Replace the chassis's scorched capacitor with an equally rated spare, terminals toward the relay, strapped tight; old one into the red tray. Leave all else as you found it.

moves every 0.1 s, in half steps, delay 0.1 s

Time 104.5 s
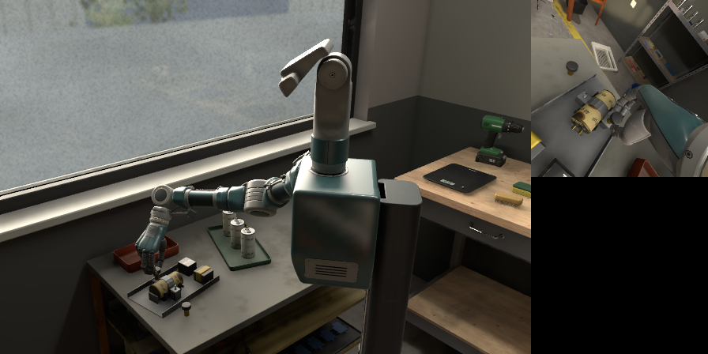C523 R415722590500600500459500409025t515527623i524567625m506567624r490543556l478542551e498661590

R503496497500562500500t500497500i500503500m500503500r500499502l500499501
R501496496499584502500t500497500i500503500r500500504l501497503
R501496496501594503500t500497501m500502501r500499504l501498505
R502496494501590503500r500497504
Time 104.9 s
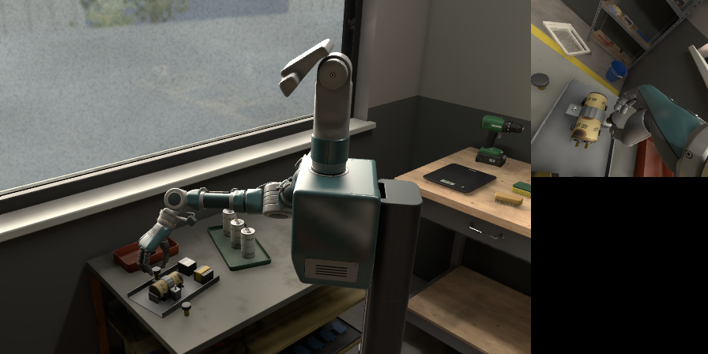C523 R416722590501600500420501441031t514524623i524571625m506570624r490542559l478540553e512665594

R502496494499586502500r500498504l500500502e544520495
R499498496499588502500i500501500r500498504l500500503
R499500496499590502500r500500502
R501500496502594501500r500500502l500500503
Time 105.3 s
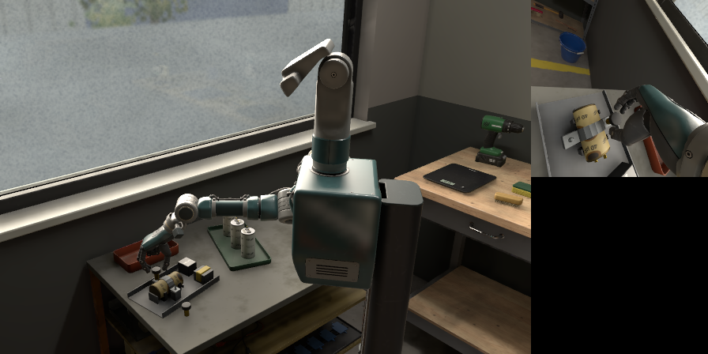C523 R416721590500600500400500502034t514522624i524572625m506572625r490540564l478539557e522669594

R501500496502602501500
R501498498502610501500r500500502
R503500499500612500500l501500501
R501500498500614500500
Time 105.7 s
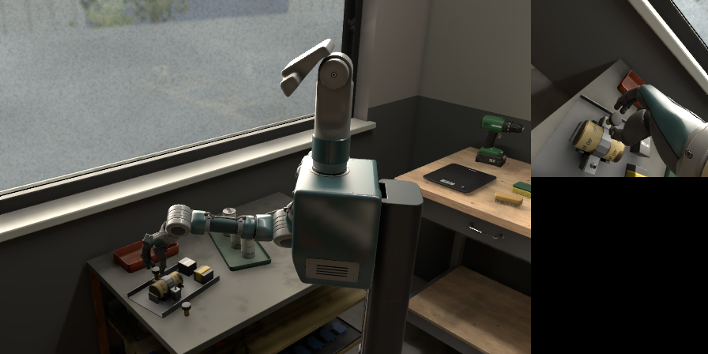C523 R416721590499600500430500571035t514522624i524572625m506572625r490540566l478539559e519680580

R501504496501614498500
R501504496501612498500
R503506497501612498500
R504504495501592498500e412468453
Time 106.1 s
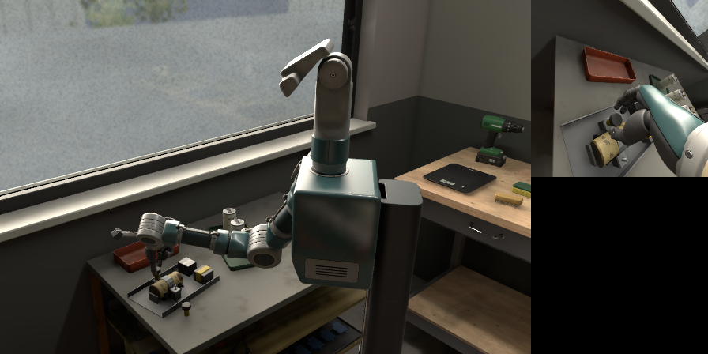C523 R415722590499600499506501600035t514522624i524572625m506572625r490540566l479539560e501685562

R503502490501548498500
hold
hold
hold
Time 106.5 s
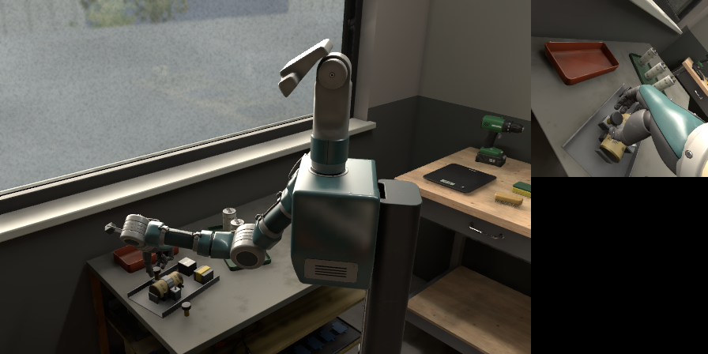C523 R416723590499600500537500593035t514522624i524572625m506572625r490540566l479539560e490681556

hold
hold
R499498497
hold
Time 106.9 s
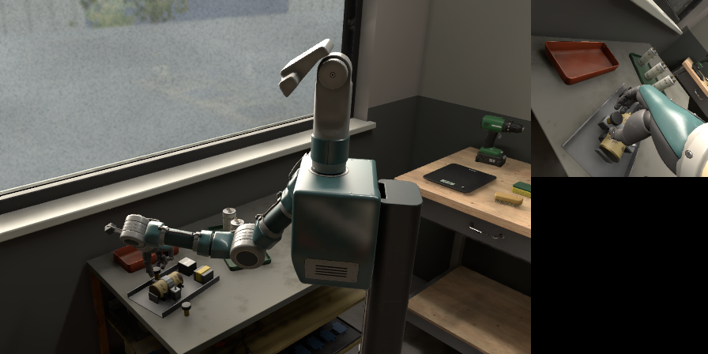C523 R415723590500600500536500593035t514522624i524572625m506572625r490540566l479539560e490681556

hold
hold
R501500496500492500500t501505500i500496500m500495500
R501500496500482500500t501511500i500490500m500489500
R503500497501466498500t500512500i500489500m500488500
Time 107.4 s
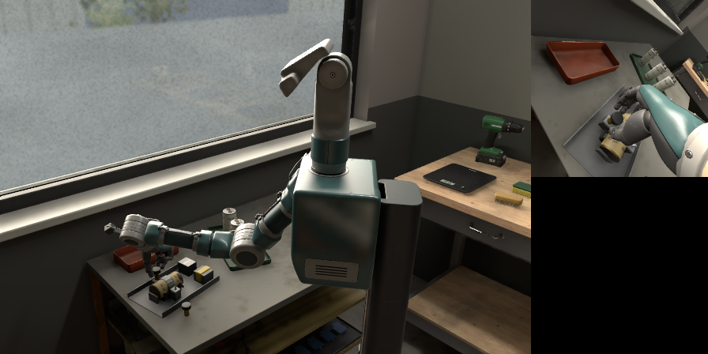C523 R415723589500600500534500594033t515523624i524571625m506570625r490540566l479539560e490681556

R503500497501448498500t500500499i500499500m500499499
R501500496500422500500t500503498i499502499m500499498r500501499l500500499
R501500496498400499500t501509497i499499499m500496497r500500497l500500497
R503498499498392499500t501512496i499496498m500494497e591498579
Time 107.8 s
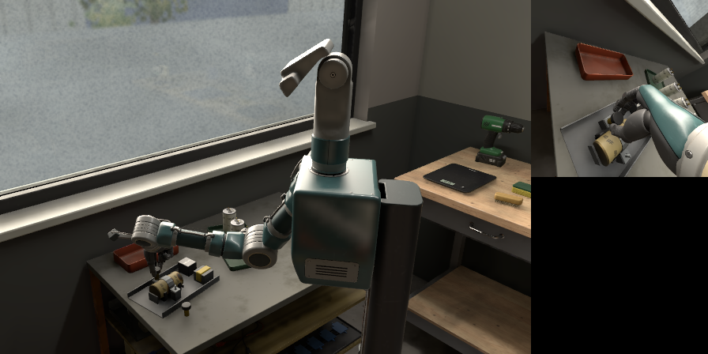C523 R415723590500600500496500600023t515528624i524566625m506567626r490540566l479539560e500685562

R503498499500390500500t500510497i499496499r500500497l501500497
R501498498500388500500t500512497i499495499m500492498r500500497l501501497
R501496498498390499500r500500497
R501496498498396499500m500493498r500500497l500500498
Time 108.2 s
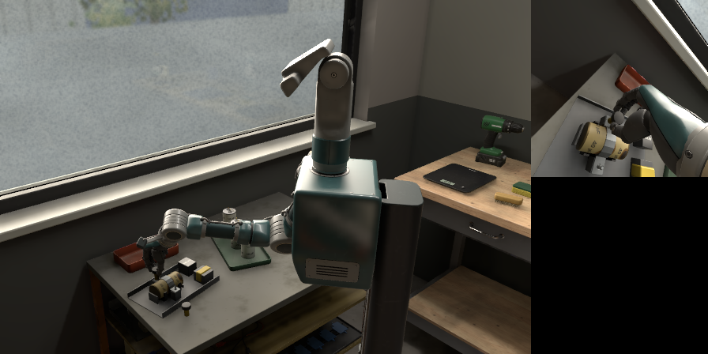C523 R416723590501600500424501565020t516530623i523565625m506566625r490540562l479540556e518682579

R501498498498400499500r500500497l500500498
R503498499497406501500
R502498501497412501500r500501498l500501498e482446543
R502498501498414499500
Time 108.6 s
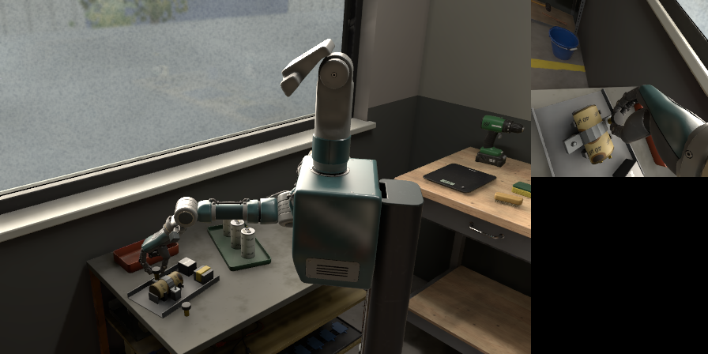C523 R416723590501600500400501495020t516530624i523564625m506565625r490540559l479540553e522669593

R500498500498414499500
R500500500498412499500t498513496r499501499l500501499
R500498500498404499500
R501500498499396497500
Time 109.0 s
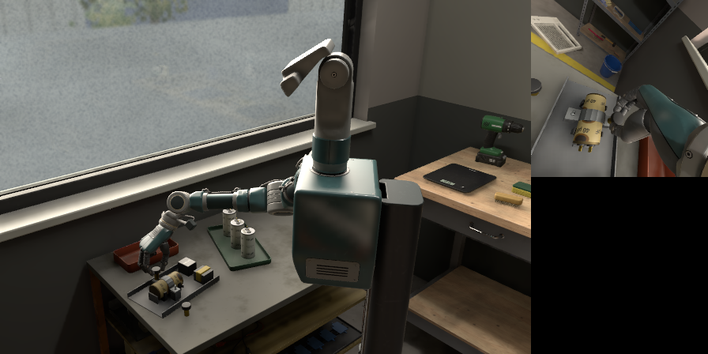C523 R416723590500600500423500436020t517530624i523565625m506565625r490541557l478541552e512663595

R501498496498418499500t498512497r500501499
R502496494500460500500
hold
hold
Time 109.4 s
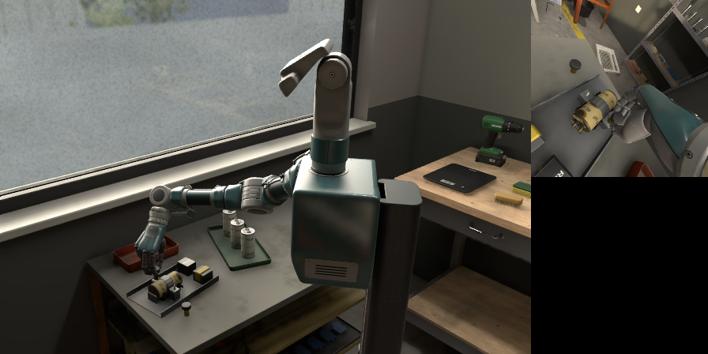C523 R415723590499600500468500405020t516530624i523565625m506565625r490542556l478542551e496659590

R504498495t498510497i500497499m500495498r500501499
Rt498508498i500498500m500496499
R504498495
R506498494
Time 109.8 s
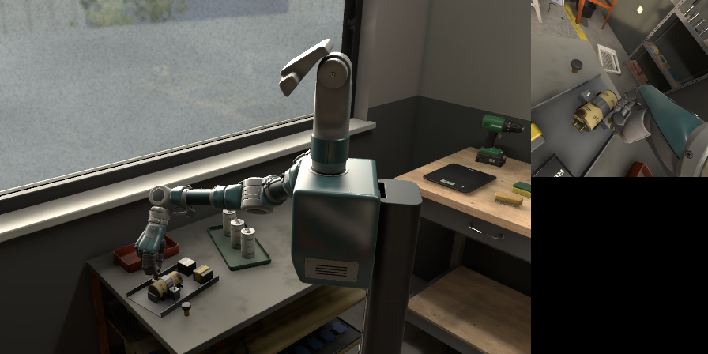C523 R415723590500600500469500405020t515530624i524565625m506566625r490543556l478542551e496659590

Ri500498499
Rt501510497m500495498
Rt501511497i500497499m500494498
Rt501512496
Rt501509497m500495498
R501496496500502500500t500502500i500499500m500499500
R499496496500506500500t500499500i500501500m500501500
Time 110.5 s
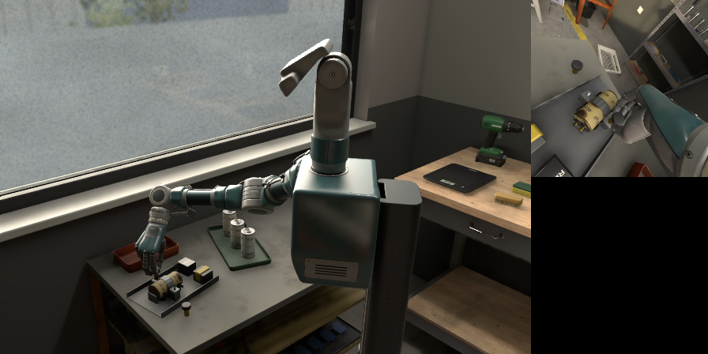C523 R415723590500600500469500405020t514530624i524564625m506566625r490543556l478542551e496659590

R499494496500514500500t500499500i500502500m500502500
R499494496500522500500t500499500i500503500m500503500
R501494496500532500500t500499500i500503500m500503500
R503494497502548501500t500495500i500505500m500504500r500499502l500499501
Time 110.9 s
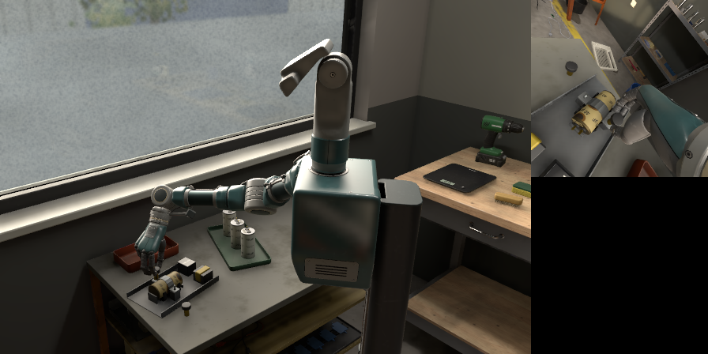C523 R415722590500600500460500409025t513526624i524566625m506568625r490543556l478542551e499660591

R503494499502574501500t501495500r500499504l501498503
R501496496499592502500r500498507l501498506e581528511
R502498494499596502500t501499500i500502501l500500504e570536497
R501498496501592503500t501500500r500500503l500500502
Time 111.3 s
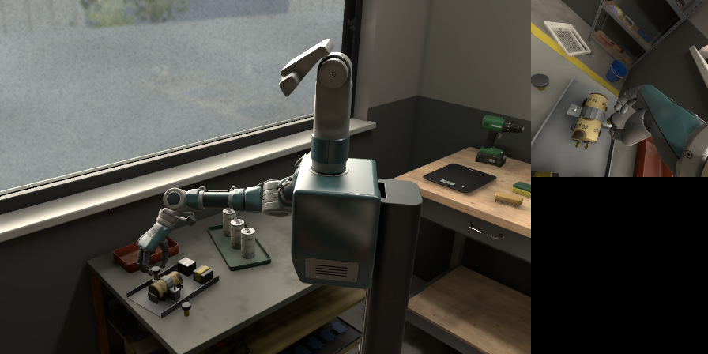C523 R415722590501600500420501440034t514522624i524571625m506572625r490541560l479540554e513665595

R499498496501590503500r500500502l500500502
R499498496499590502500r500500502e520536471
R500498494499592502500r500500502
R501500496502600501500r500500502l500500501
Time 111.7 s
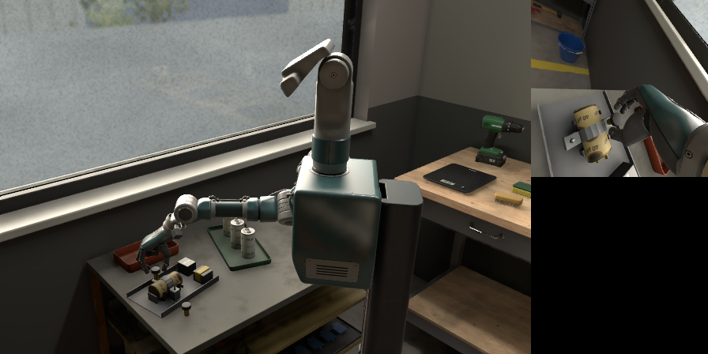C523 R415721589500600499400500504035t515522624i524572626m506572625r490541564l478540558e522671591

R501500498502608501500l500500501
R501500498502612501500
R501500498500612500500
R501502496501612498500l501499501
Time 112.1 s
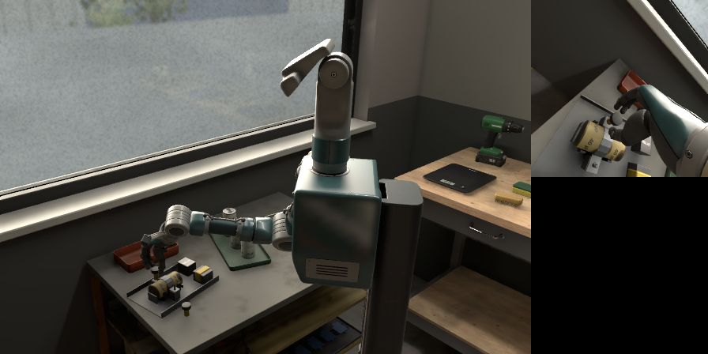C523 R415721590499600499432500573035t515522624i524572626m506572625r490540566l478540559e516683576

R503502497501612498500e403498423
R501504496501612498500
R501506496501606498500
R502504492501566498500
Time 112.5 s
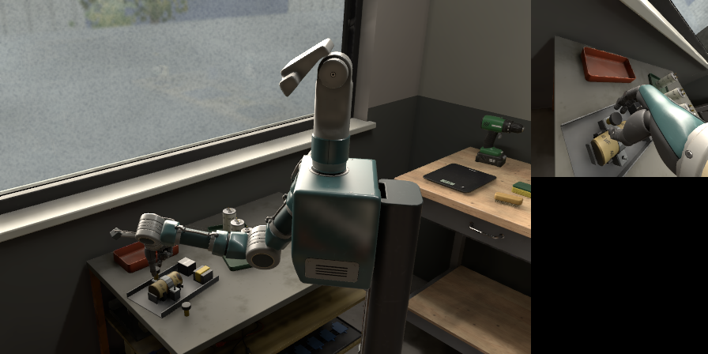C523 R415722590499600500508501600035t515522624i524572626m506572625r490540566l479539560e497684559

R502500492501524498500
R505498497
hold
hold
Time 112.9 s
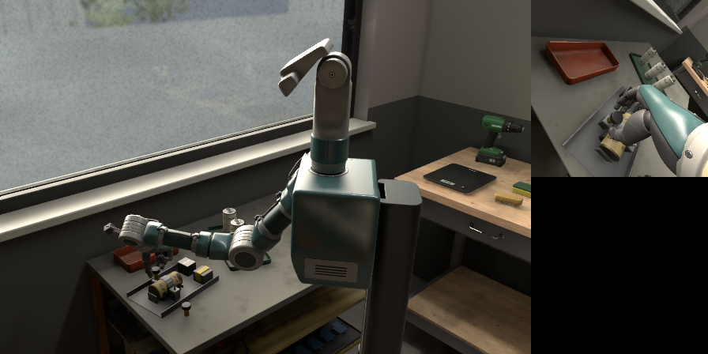C523 R415723589499600500537500593035t515522624i524572626m506572625r490540566l479539560e489681554

hold
hold
R500500500
hold
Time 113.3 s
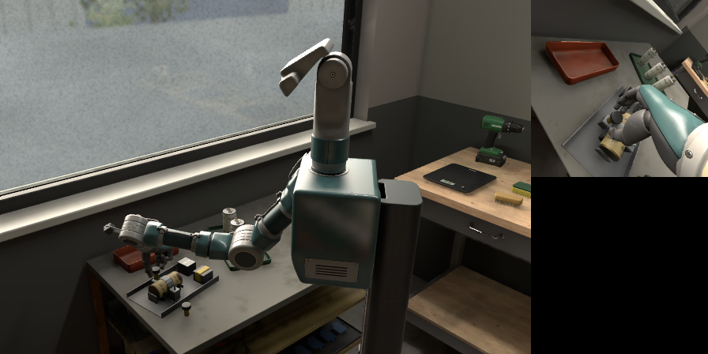C523 R415723589500600500537500593035t515522624i524572626m506572625r490540566l479539560e489681554

R501498498
hold
hold
R501500496500492500500t500506500i500493500m500494500
R501500496500482500500t500511500i500487500m500488500
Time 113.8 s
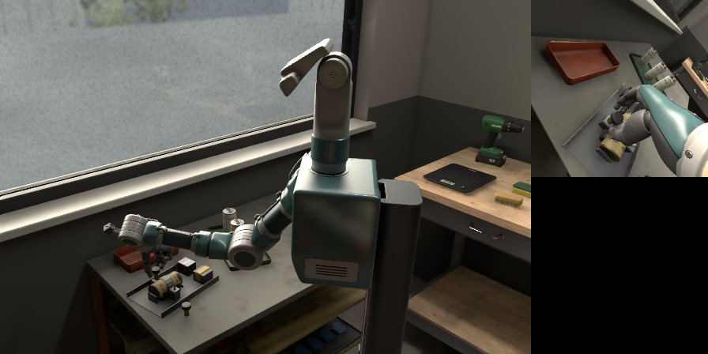C523 R415723589500600500537500593035t515522624i524572626m506572625r490540566l479539560e489681554

R503500499500466500500t500512500i500488500m500488500
R503500499500448500500t500500499i499498499m500499499e546518533
R501500496501422498500t501504498i499499498m500500498r500500499l500500499
R501500496501400498500t501510496i498496497m500497497r500500497l500500497
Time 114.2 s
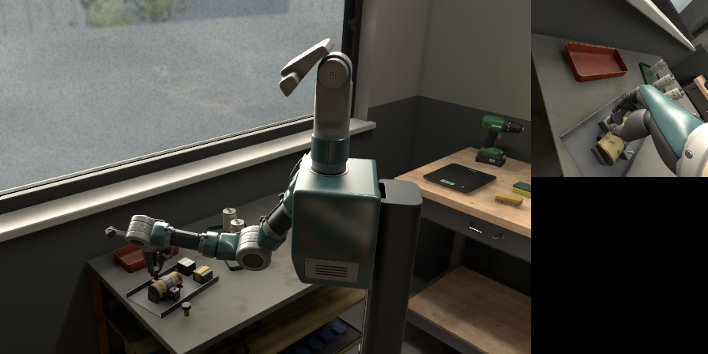C523 R415723590500600500513500599021t515528625i525564627m506565627r490540566l479539560e495683558

R503498497500390500500t501513497i499494498m500495498l501500497
R503498497498388499500t500511497m500495498r500500497e586484586
R503498499498388499500t500512497i499493498m500494498r500500497l501501497
R503498499498390499500t500511497i499492498
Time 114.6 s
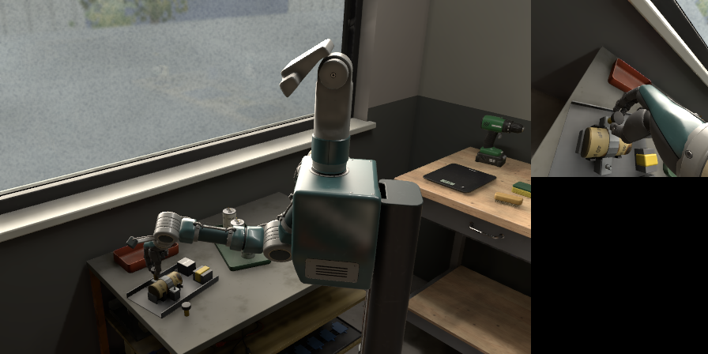C523 R415723589501600500439500579020t516530624i524565625m506565625r490540563l479539557e514684573

R503498499498396499500r500500497l500500498
R503498499498400499500r500500497l500500498
R504498501497406501500
R504496501497412501500
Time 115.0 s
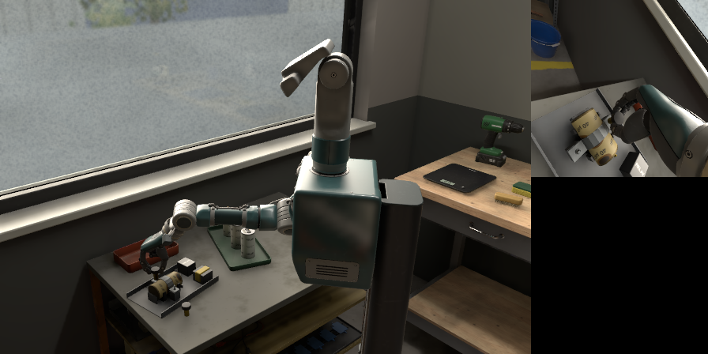C523 R415723590501600501401501512020t515530624i524564625m506565625r490540559l479539554e522673590

R504496501498416499500i499493498r499501498l500501498
R501496503499412497500
R502494501499408497500
R502494501498402499500r500501499l500501499
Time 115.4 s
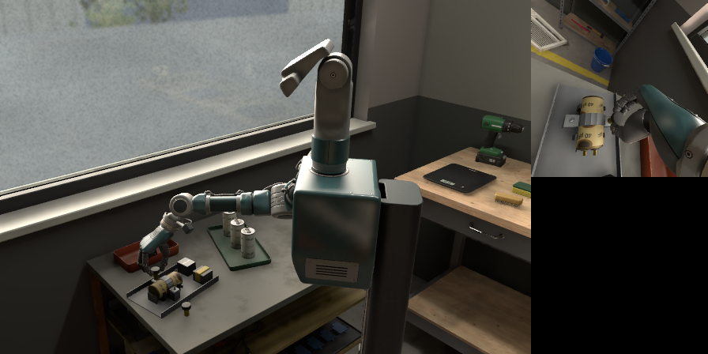C523 R415723590501600501414501448020t515530624i524564625m506565625r490541557l479540552e515665595

R502494501498396499500
R503492499498422499500
Rt500512497r500502499
R503492497500492500500
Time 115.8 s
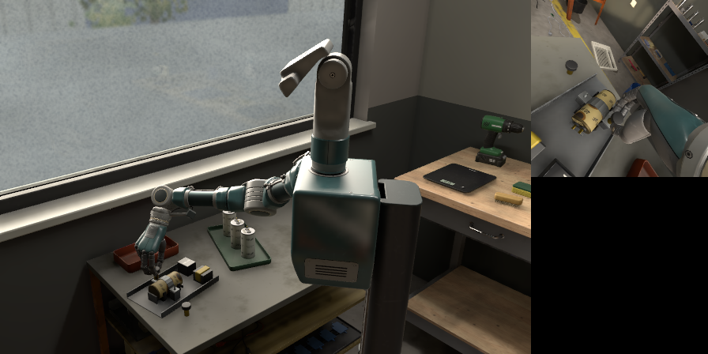C523 R415723590500600500466500406020t516529624i524564625m506565625r490542556l478541551e497660590

hold
hold
R499496496501504498500t500511497i499494499
R497498495500506500500t500505498i500497499m500497499
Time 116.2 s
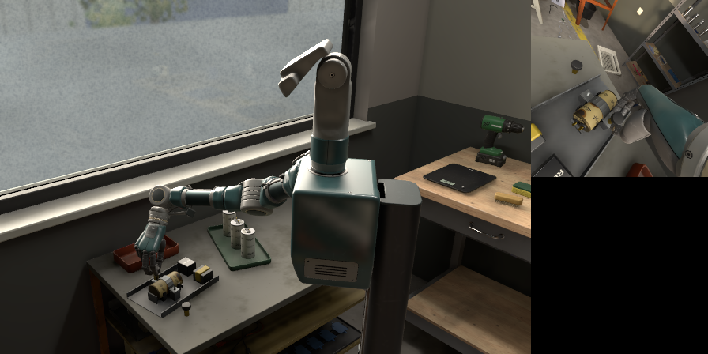C523 R415723590500600500469499405020t515530624i524564625m506565625r490543556l478541551e496660590

R497496495502512501500t500500499i500501500m500501500
R499494496502520501500t500499500
R501494498500532500500t500499500i500503500m500502500
R503496497500546500500t500499500i500503500m500503500
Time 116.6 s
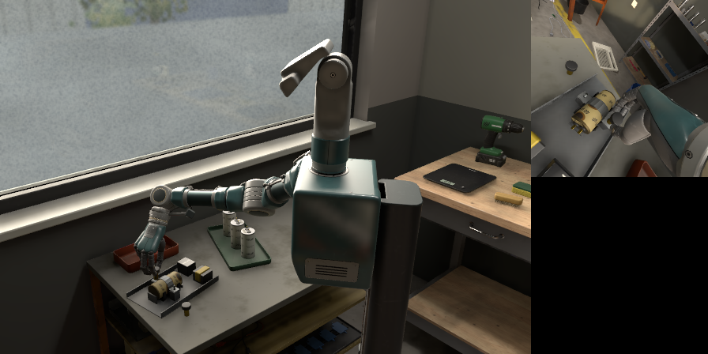C523 R415722590500600500460500408023t515527624i524565625m506566625r490543556l478541551e498661590

R503496497502568501500t500498500i500504500m500505500e570514524
R503496497502588501500t500495500i500505500r500498504l500500503e582518519
R503496497501594503500t501496500i499504500m500503500l500499503
R501498496499590502500r500498507l501498506
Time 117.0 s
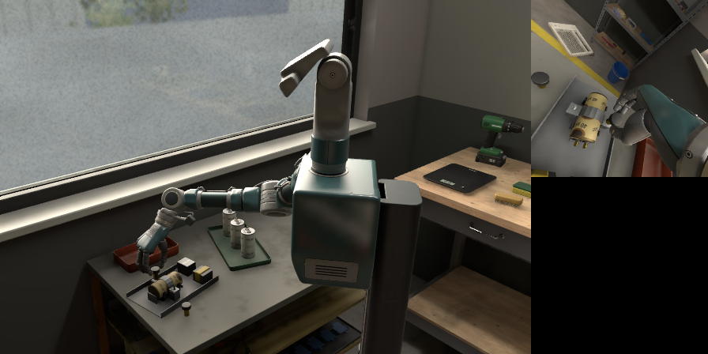C523 R415722590501600501422501438031t514524624i524569625m506571625r490543556l478541551e512664595

R502500494499586502500r500500504l500499504
R502500494499586502500r500500504l500500503e525530481
R499498496501586503500l500500502
R499498496502594501500r500500502
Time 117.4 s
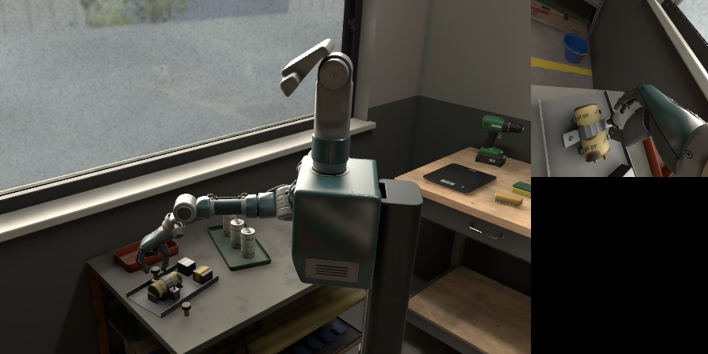C523 R415722590500600500400500498035t515522624i523571625m506572625r490541563l478540557e521668594

R501500498500604500500r500500502
R503500499502610501500l501500501
R501498498502612501500r500499501
R501500498502614501500l500500501
